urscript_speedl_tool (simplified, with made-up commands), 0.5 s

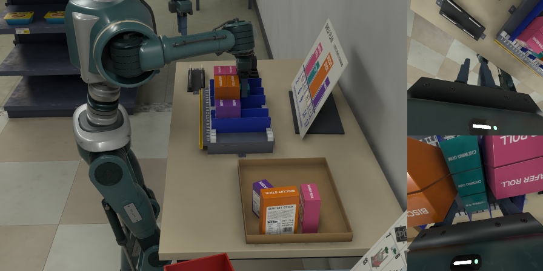R 119 831 1719, 1 100 0, -1 0 100, 86. L -96 695 1937, 0 100 0, 37 0 -93, 24. Base. Camera 1797, -1 51 86, 100 3 0

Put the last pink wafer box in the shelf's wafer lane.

right: speedl(in_tool([-0.013, -0.058, -0.101, 0.00, 0.00, 0.00]), a=5)
right: rq_move(56)
left: speedl(in_tool([0.000, 0.000, 0.000, 0.00, 0.00, 0.00]), a=5)
left: rq_move(199)
set_base([0.000, 0.000, 0.000])
